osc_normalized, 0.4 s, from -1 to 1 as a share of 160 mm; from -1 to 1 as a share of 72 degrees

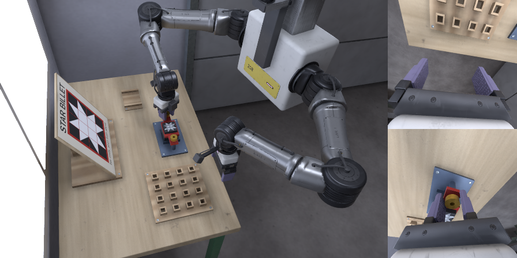R 433 -141 83, 0 0 -100, -96 -26 0, 33. L 410 226 158, 0 0 -100, -25 -97 0, 94. Camera 862 683 1034, -38 -55 -75, -86 51 7

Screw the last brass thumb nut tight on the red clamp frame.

[0.000, 0.000, 0.000, 0.000, 0.000, 0.677, 0.31, 0.000, 0.000, 0.000, 0.000, 0.000, 0.000, -1.00]
